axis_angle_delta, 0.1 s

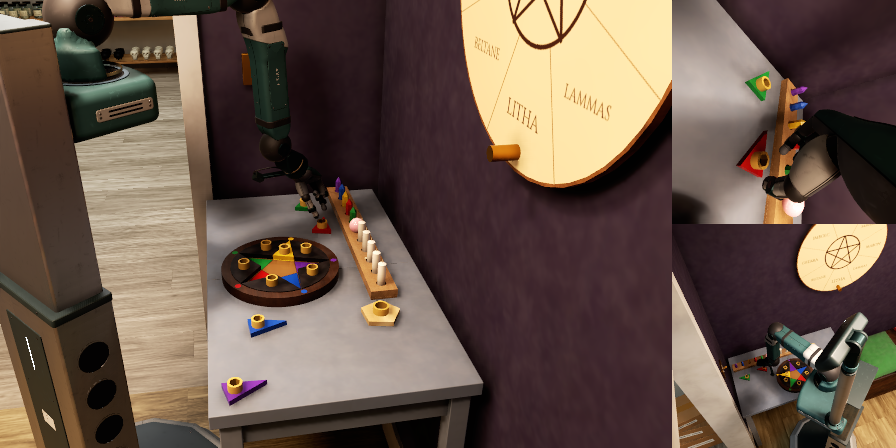R 573 -102 66, 8 -39 -92, 95 32 -5, 23, tips 15 21 124, 15 73 125, 7 44 74. Base. Camera -519 -1061 782, 68 57 -46, 64 -77 1

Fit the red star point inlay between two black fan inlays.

position: 0.8 0.3 -0.9; rotation: -0.55 0.02 0.83 2.9; gripper: 2.3; thumb: 0.0 0.0 0.0; index: 0.0 0.0 0.0; middle: 0.0 0.0 0.0
base: 0.0 0.0 0.0
